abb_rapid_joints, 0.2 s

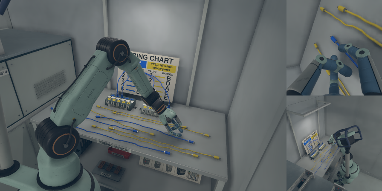R joints 29 33 109 -81 42 -42, 369 -425 56, -9 -76 -65, 7 64 -76, 28, tips 0 28 102, 17 9 147, -17 9 147. Torso joints 252. Base. Camera -447 -423 712, 84 22 -49, 28 -96 4
MoveAbsJ [29.2,32.7,108.6,-80.7,41.5,-42.5], vmax, fine, tool0;
g_MoveTo 28.4;
Set_thumb [0.0,28.3,102.5];
Set_index [16.5,9.3,146.5];
Set_middle [-17.0,9.1,146.8];
Set_torso [252.5];
Set_base [0.0,0.0,0.0];

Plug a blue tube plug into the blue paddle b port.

MoveAbsJ [29.2,33.0,108.6,-81.4,41.5,-41.9], vmax, fine, tool0;
g_MoveTo 28.1;
Set_thumb [0.0,28.5,102.4];
Set_index [16.8,8.7,145.7];
Set_base [-0.1,0.1,0.0];
